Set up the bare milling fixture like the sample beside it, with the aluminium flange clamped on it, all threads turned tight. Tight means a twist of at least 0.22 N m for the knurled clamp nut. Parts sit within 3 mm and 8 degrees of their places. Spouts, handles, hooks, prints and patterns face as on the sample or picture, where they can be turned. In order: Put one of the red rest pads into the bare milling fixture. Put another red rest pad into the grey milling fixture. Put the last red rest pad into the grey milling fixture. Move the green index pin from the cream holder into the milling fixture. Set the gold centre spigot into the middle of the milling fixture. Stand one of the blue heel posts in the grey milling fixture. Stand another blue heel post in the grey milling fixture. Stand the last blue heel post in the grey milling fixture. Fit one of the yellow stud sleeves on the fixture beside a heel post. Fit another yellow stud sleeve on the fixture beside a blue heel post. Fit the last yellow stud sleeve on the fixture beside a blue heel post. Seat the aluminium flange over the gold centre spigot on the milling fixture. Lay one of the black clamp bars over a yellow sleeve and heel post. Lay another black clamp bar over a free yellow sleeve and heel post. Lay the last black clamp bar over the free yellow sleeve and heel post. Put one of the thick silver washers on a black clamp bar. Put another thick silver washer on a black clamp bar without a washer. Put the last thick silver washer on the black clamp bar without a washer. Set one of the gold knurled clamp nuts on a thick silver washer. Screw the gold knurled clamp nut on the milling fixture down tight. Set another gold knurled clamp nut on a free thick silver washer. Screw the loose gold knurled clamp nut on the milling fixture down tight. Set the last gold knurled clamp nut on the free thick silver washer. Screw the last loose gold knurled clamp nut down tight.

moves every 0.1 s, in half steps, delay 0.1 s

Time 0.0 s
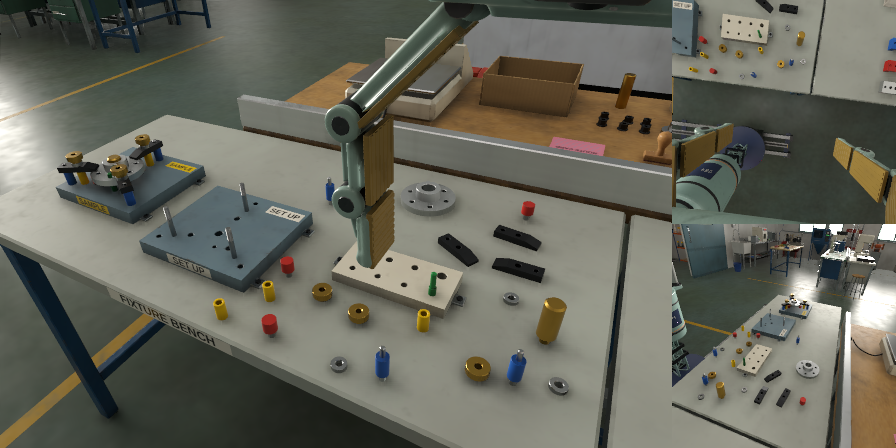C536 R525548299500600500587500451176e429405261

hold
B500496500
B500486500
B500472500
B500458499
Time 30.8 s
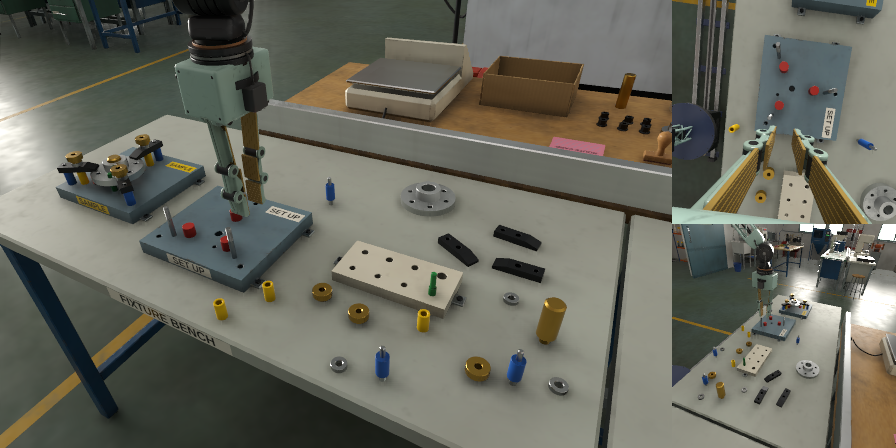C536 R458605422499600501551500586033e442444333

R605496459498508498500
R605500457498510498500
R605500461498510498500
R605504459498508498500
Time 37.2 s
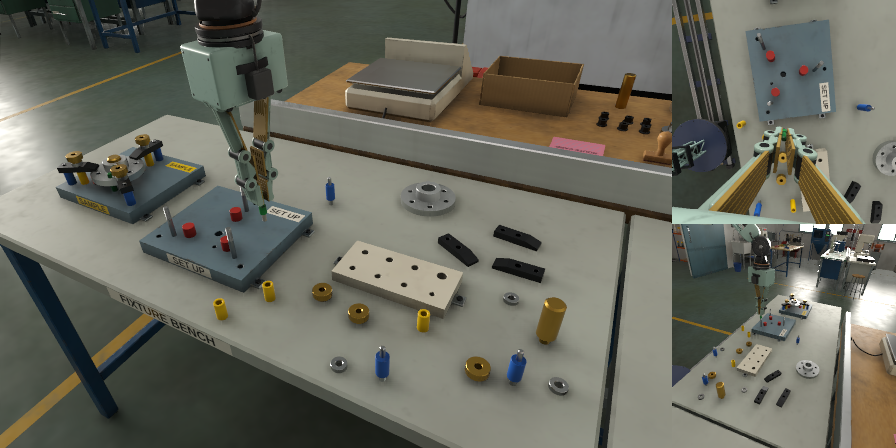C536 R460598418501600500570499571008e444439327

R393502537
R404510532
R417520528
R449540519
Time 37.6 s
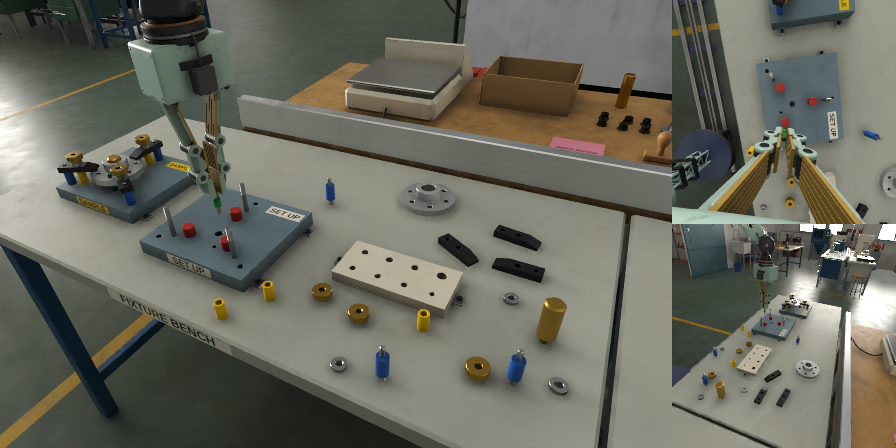C536 R439599425501600499571500570008e433442332

R476558511
R493570503
R500568500
R502552498
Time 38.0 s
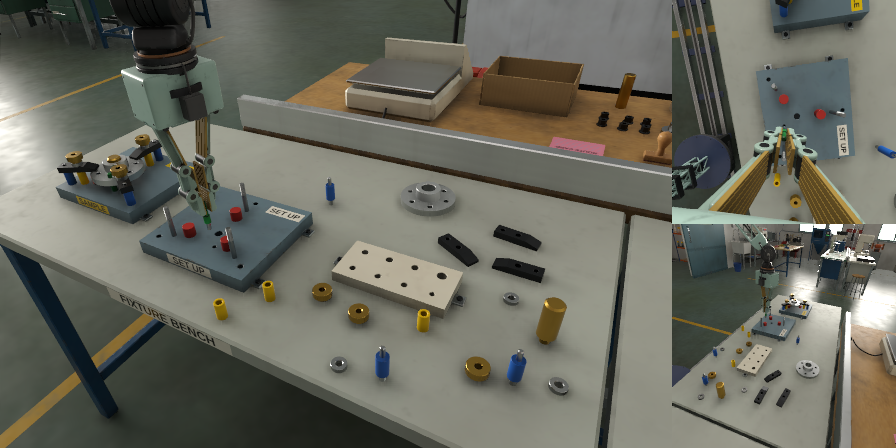C536 R434611427500600499571501571008e429448338

R502534498
R500516498
R500508500
hold
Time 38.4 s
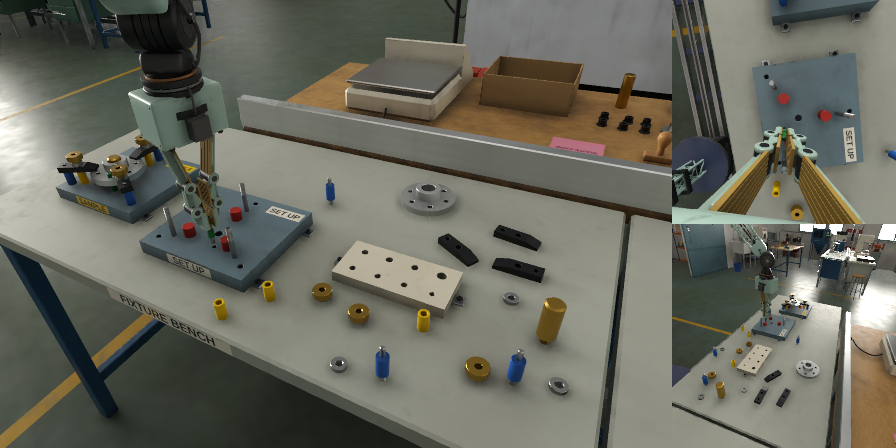C536 R434617427499600500571500570008e430451341

hold
R500506500
R500512500
R500518500
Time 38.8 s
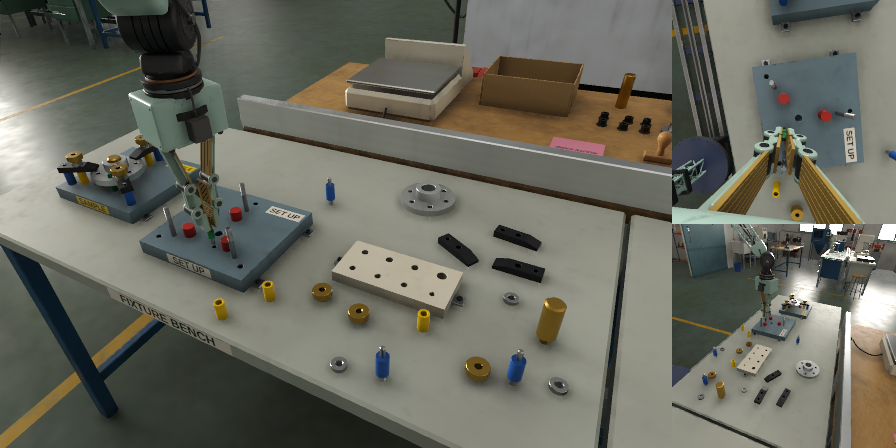C536 R434618427500600500571500571008e430452342

R500518500
R500520500500500498500
R500524500
R500524500
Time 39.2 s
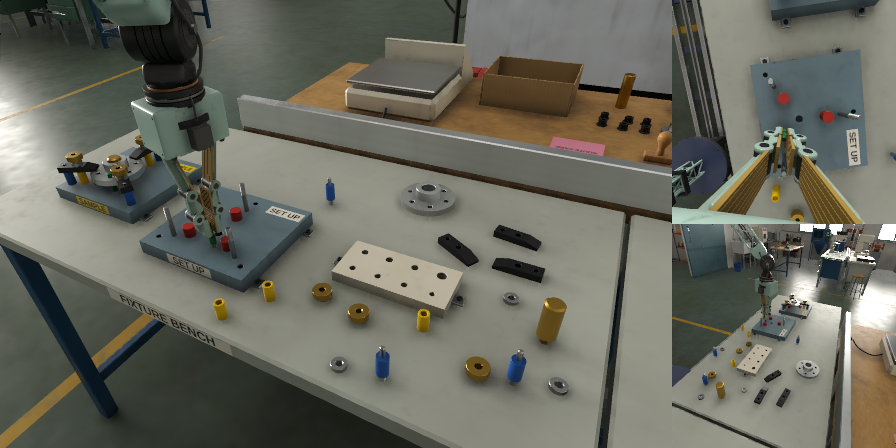C536 R434622427500600500571500571008e430454343

R500522500
hold
hold
R500506500
R500502500500502500510
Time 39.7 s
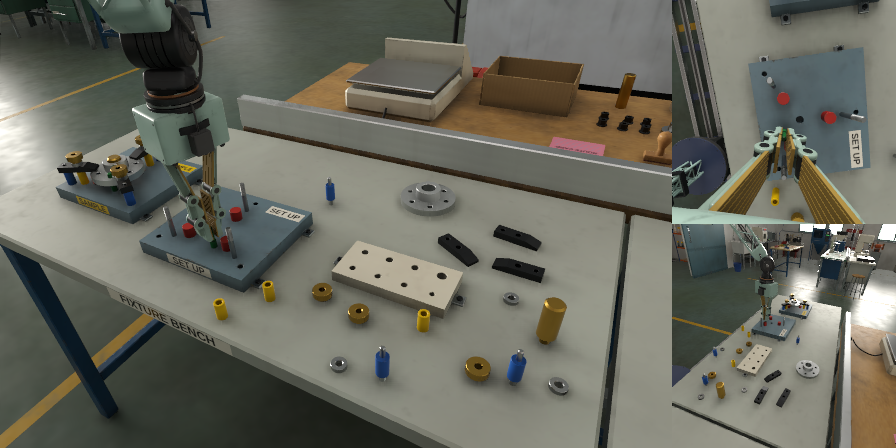C536 R434624427500600500571500571008e430455344

R500500500
hold
hold
R500498500
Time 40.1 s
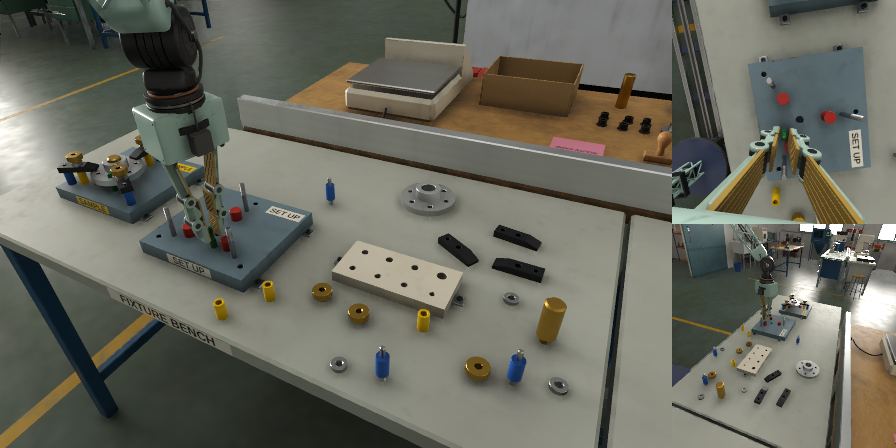C536 R434624427500600500571500570018e430455344

R500484500
R502466500
R504444499
R513432496
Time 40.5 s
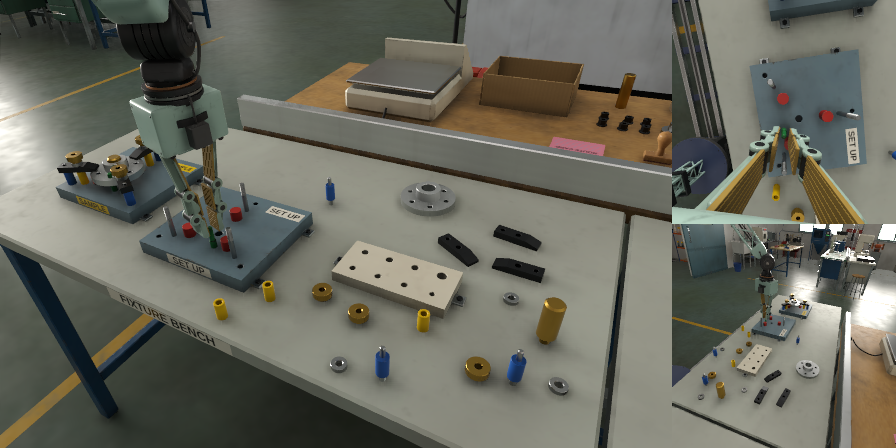C536 R434619427500600500571500570018e430453343

R541436484
R571450472498502502500
R594468463
R603474457498504500500
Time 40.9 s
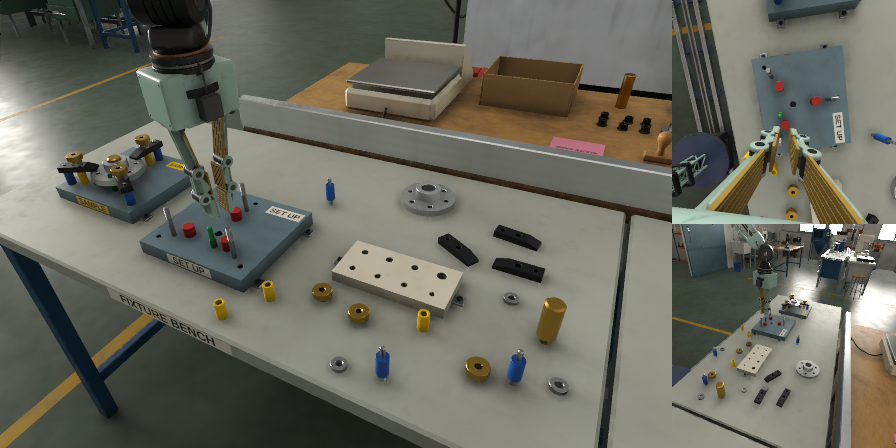C536 R444607423500600500572500569018e434445335

R608480455
R610486456498504498500
R609490457
R610492456498504500528
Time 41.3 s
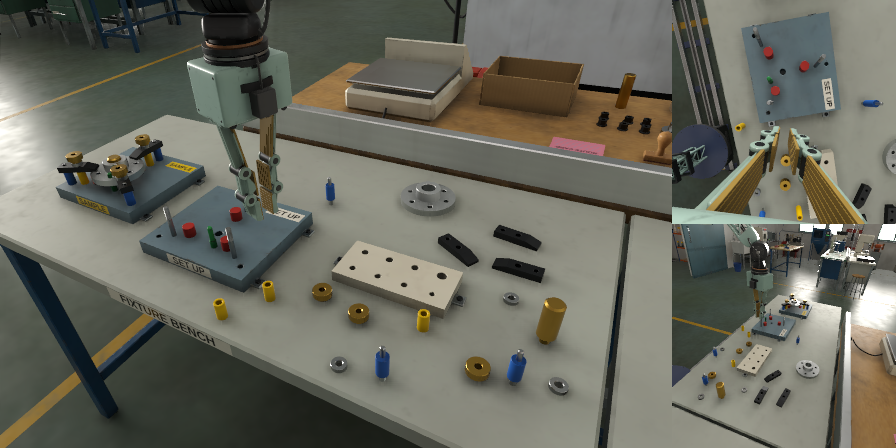C536 R466604414499600500574500568018e446440328

R610492456
R610496456498504498500
R609496457
R609498457499502496500
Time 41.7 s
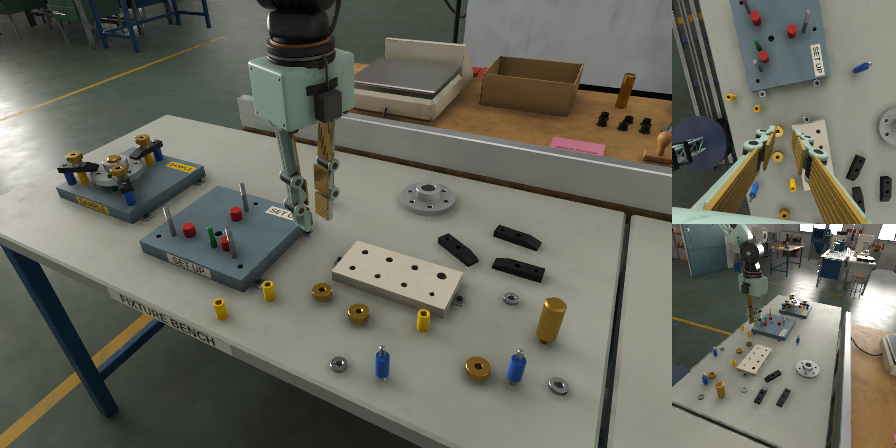C536 R488602405499600500575501566039e459438323

R609500457499502496500
R610500456498504498500
R610502456498504498500
R609504457498504498500
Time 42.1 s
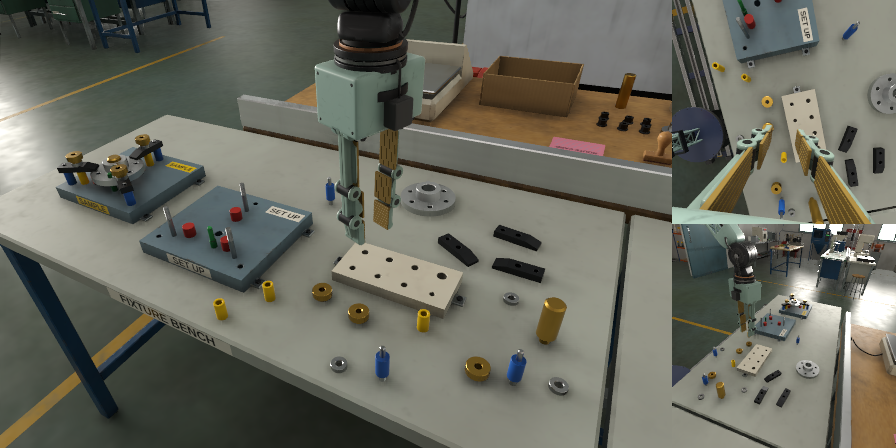C536 R510602395499600500576501565046e471438317

R608504455
R610506456499504496500
R610508456
R607508457
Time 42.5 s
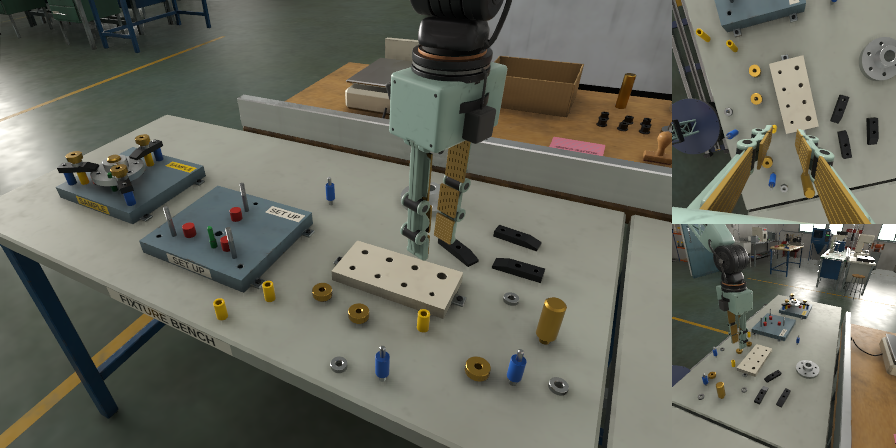C536 R533603386499600500578501563046e483440313

R607510457500502498500
R607514457500504498500
R607518457499504496500
R603522459499504496500
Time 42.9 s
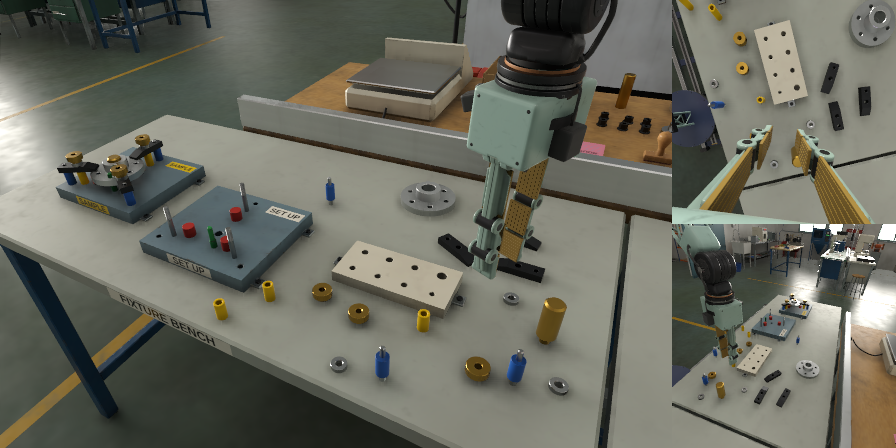C536 R555605377498600500579501561046e496444308

R590524465
R571528472
R541528486501502496500
R517524494
